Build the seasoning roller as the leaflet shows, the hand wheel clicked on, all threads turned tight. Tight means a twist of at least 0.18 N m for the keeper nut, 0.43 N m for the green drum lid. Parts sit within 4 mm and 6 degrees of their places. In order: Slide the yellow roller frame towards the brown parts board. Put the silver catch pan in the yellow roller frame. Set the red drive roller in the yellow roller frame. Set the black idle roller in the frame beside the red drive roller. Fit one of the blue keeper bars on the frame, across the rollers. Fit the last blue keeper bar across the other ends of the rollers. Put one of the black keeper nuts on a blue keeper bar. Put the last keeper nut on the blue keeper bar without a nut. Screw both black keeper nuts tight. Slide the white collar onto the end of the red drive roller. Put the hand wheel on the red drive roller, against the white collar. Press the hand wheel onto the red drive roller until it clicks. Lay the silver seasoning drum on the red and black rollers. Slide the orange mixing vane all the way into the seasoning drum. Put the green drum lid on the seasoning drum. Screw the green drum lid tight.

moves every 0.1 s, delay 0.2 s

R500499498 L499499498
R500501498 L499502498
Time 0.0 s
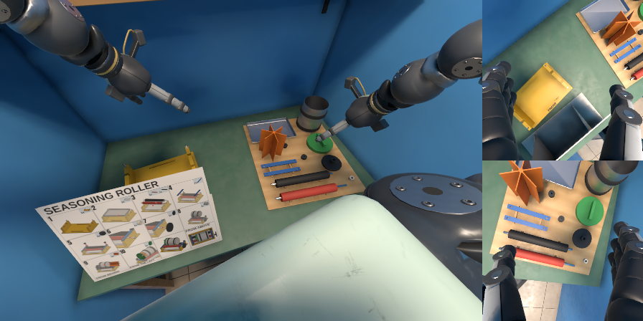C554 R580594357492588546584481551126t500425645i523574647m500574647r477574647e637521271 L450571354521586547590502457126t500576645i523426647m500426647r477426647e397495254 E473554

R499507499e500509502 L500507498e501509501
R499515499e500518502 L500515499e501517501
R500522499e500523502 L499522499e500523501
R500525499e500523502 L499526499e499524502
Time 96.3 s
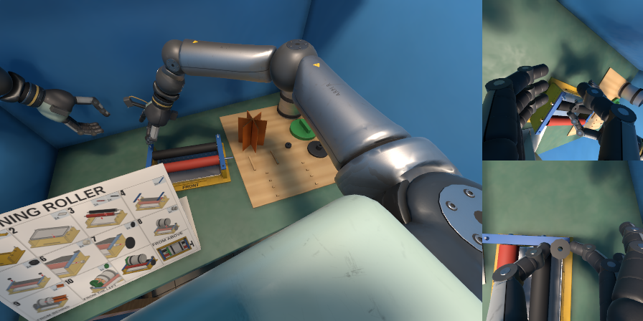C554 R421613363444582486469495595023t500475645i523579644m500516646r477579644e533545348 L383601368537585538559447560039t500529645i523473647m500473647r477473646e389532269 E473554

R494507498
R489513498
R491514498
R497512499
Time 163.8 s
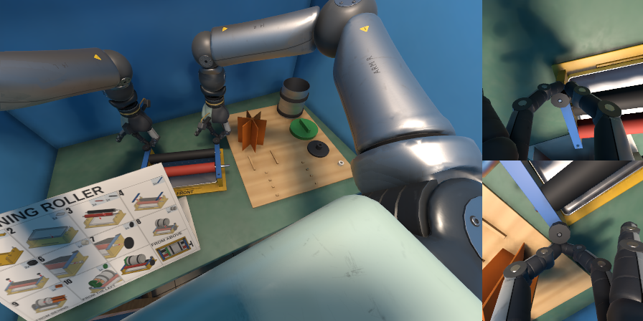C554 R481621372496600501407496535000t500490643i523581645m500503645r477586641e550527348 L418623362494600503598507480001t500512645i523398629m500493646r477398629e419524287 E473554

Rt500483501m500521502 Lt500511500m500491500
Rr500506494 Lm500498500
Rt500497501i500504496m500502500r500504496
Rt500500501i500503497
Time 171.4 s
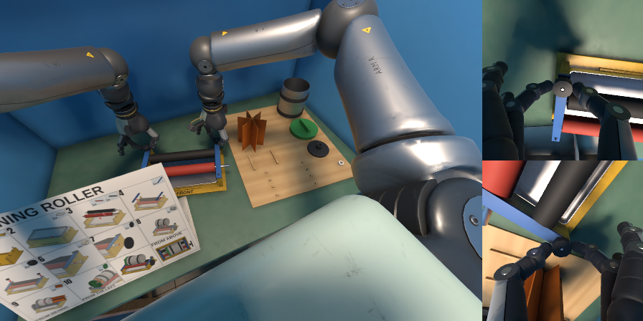C554 R479622367495600504426494567025t500477645i523577645m500520647r477579645e551528348 L416623358494600499598506517025t500522644i523423645m500479646r477422645e416525286 E473554

Rt500492500i500514492m500509500r500514492 Lt500508500i500486493m500492500r500486492
Rt500494500i500514492m500506500r500516491 Lt500506501i500482490m500495501r500481488
Rt500498500i500513491m500502500r500513491 L500499498m500498500r500485490
Ri500512492r500511492 Li500490492r500490492
R500496498i500510493r500507494 L500497498i500494495r500494495
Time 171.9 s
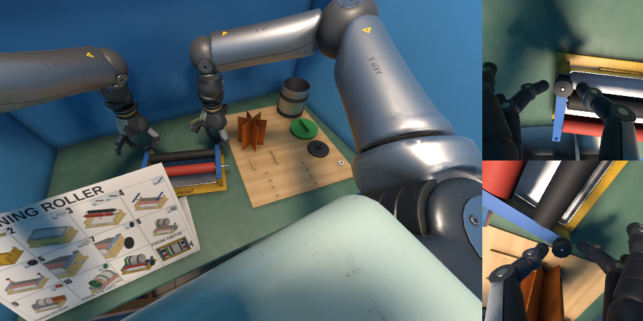C554 R479622367495600504426494567039t500471644i523589639m500527646r477591638e552528348 L416623358494600499598506516038t500528644i523409638m500473646r477410638e416525286 E473554

R500483498i500507495r500505496e498489497 L500488498
R502468496e501474492 L501478498r500497498
R512460483501499500500e513470490 L501467498500499500500i500497497
R522461469i500501499e524467487 L501460498
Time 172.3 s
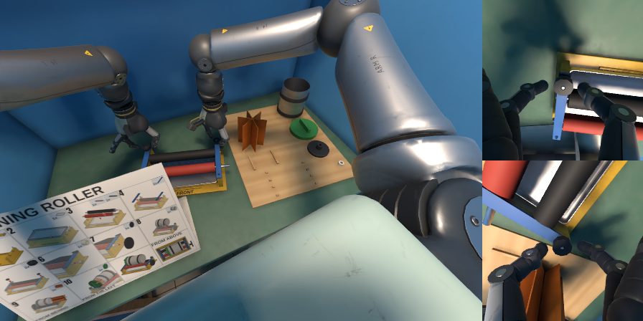C554 R480619367495600504426494567039t500471644i523601630m500528646r477601630e552526347 L416621358494600499598506516039t500530645i523400632m500473646r477399630e416524285 E473554

R525471466500499500500e526476489 L501464499
R521482471499499500500e522488493 L501474498500499500500i500497497
R511492484e511496497 L500487499
R502498495 L499496500
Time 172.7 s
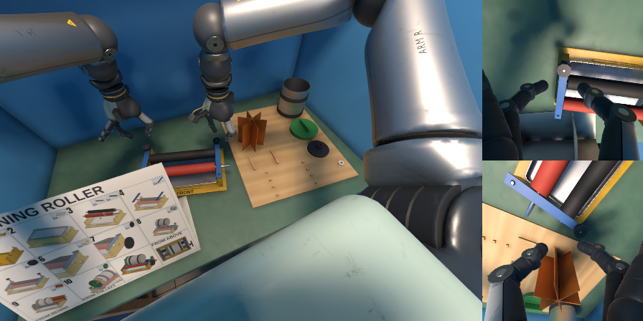C554 R487604357495600505425492566039t500471644i523602629m500528646r477602629e561513343 L416606358494600499598506517039t500530645i523400631m500473646r477397629e418516284 E473554

hold
hold
hold
R501498498
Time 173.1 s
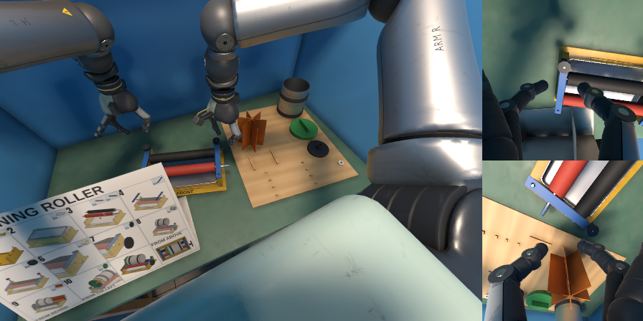C554 R490602353495600504425493566039t500471644i523603629m500528646r477602630e565511342 L416603358494600499598506518039t500530645i523400631m500473646r477397629e420515283 E473554

R501498498 L500498497
R501498498
L500499498
hold
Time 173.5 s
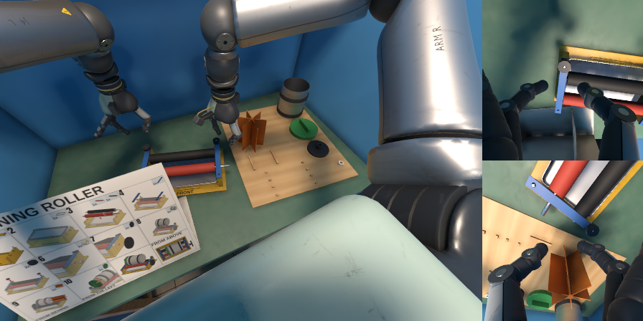C554 R490602353495600504425493566039t500471644i523603629m500528646r477602630e565511342 L416603358494600499598506518039t500530645i523400631m500473646r477397629e419514283 E473554

hold
B498499497
B493498486
B486496471
B478494456
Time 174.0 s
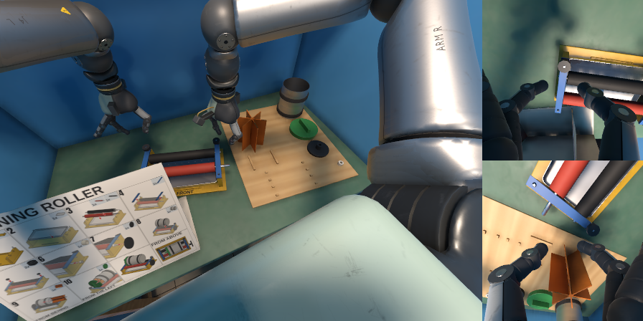C554 R490602353495600504425493566039t500471644i523603629m500528646r477602629e566511341 L416603358494600499598506518039t500530645i523400631m500473646r477397629e420514283 E473554

B471492444
B467491435
B465490432
B465490431
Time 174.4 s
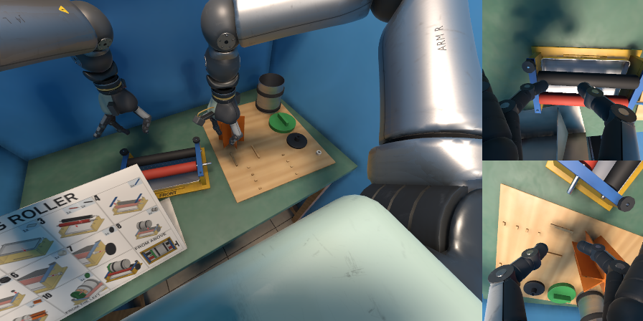C554 R491602352495600504425494566039t500471644i523603629m500528646r477602629e567511341 L417603357494600499598506518039t500530645i523399631m500473646r477397629e420514282 E473554

B466491431
B469492437
B473493447
B478494458
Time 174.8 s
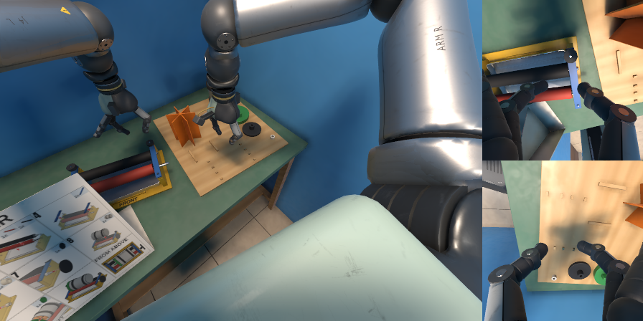C554 R490602353495600504425493566039t500471644i523603629m500528646r477602629e565511341 L416602358494600499598507518039t500530645i523399631m500473646r477397629e419514283 E473554

R498499499 B486496471
B494498486
Lt500499500
hold
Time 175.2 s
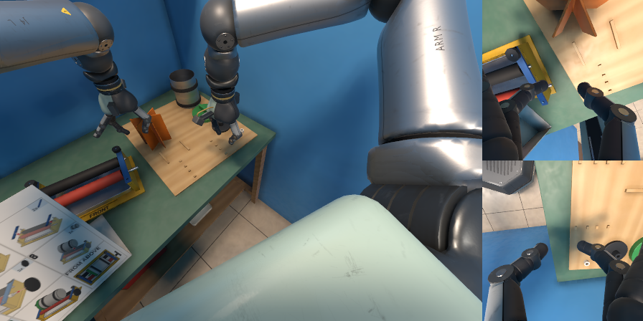C554 R490602353494600504425493566039t500471644i523603629m500528646r477602630e564511342 L416602358493600499598507518039t500530645i523399631m500473646r477397629e418514284 E473554

hold
hold
hold
hold
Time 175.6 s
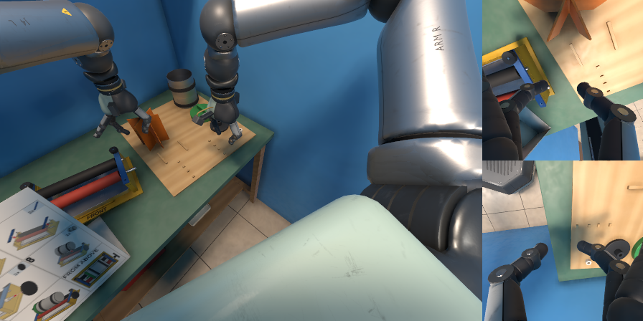C554 R490602353495600504425494566039t500471644i523603629m500528646r477602630e566511341 L416603358494600498598506518039t500529645i523399631m500473646r477397629e420514283 E473554

hold
hold
hold
R501497502503490499500m500499500 L491489494503497501500
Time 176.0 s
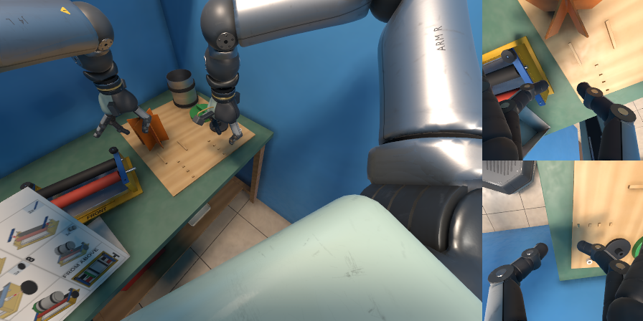C554 R490602353495600504425493566039t500471644i523603629m500528646r477602630e565511342 L416603358494600499598506518039t500529645i523399631m500473646r477397629e419514283 E473554

R502495505506478498500m500499500 L480478490506495503500
R502496509509467497500t500507499i500498502m500488497r500499501 L465471484509492504500
R503500512512460496500t500500501i500500499m500499500r500500499e499492496 L456470480510491504500
R504503515513457495500t500501500i500500499m500498500e503493496 L450469479511490504500
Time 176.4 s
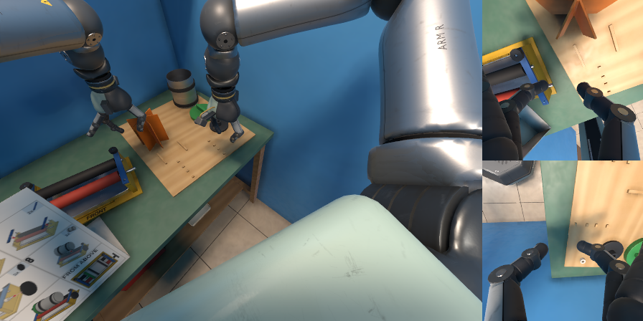C554 R491601354495600507416492553039t500471644i523603629m500527646r477602630e565510341 L412598356492600502597508522039t500529645i523399631m500473646r477397629e414510279 E473554

R505503517514457495500t500500501m500504502e508497497 L450470480511490504500
R506505518515457495500i500504497m500502501r500504496e511501498 L449472480511490504500
R506506519516458494500i500504496r500504496e512502499 L450474479511491503500
R506507519517459491500r500504496e512511504 L450475479512491503500
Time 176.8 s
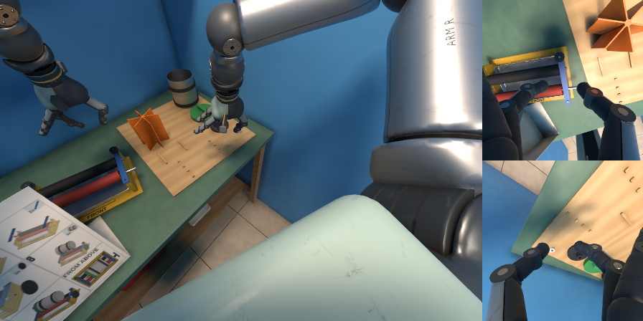C554 R493602362493597523400494492033t500473645i523599632m500524646r477599632e567507339 L392585349484597517592509538039t500529645i523399631m500473646r477397629e399502262 E473554

R506507520517459488500i500501499e510515506 L451478480513490503500e472505461
R506509521517460484500e506519508 L459485483512491502500e473513467
R506510522517461480500e499516508 L470492487510493501500
R506512522515463476500r500504496e487506506 L484497493505496501500
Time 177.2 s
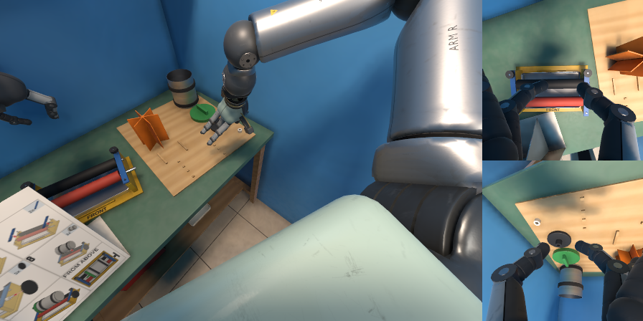C554 R495605372485591539425516436034t500473645i523603629m500525647r477599633e573511340 L369574341476592531585505552039t500529645i523399631m500473646r477397629e386501243 E473554

R506511522512465473500e481507507
R505512522509467470500e474508508
R506513521507469467500
R504513519505470466500r500504496
